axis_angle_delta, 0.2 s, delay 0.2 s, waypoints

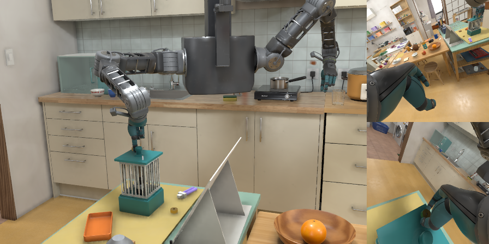R 457 -402 229, 0 1 -100, -100 -5 0, 11, tips 17 28 124, 16 63 125, 7 44 63, -10 41 57. L -17 546 332, -2 -17 -98, -99 17 0, 23, tips 15 -20 124, 15 -73 125, 7 -43 74, -10 -40 66. Base. Camera 1830 -353 644, -97 9 -23, 10 99 -3

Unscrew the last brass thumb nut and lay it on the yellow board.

right position: 0.0 -0.2 0.0; rotation: 0.00 0.00 1.00 55.1; gripper: 0.0; thumb: -0.2 1.3 -0.4; index: 0.1 -1.1 -0.3; middle: 0.0 0.1 0.0; ring: 0.0 0.2 -0.1
left position: 0.0 0.0 0.0; rotation: -0.87 0.13 -0.48 0.9; gripper: 2.3; thumb: 0.0 0.0 0.0; index: 0.0 0.0 -0.1; middle: 0.0 0.0 0.0; ring: -0.1 0.0 0.0
base: 0.0 0.0 0.0
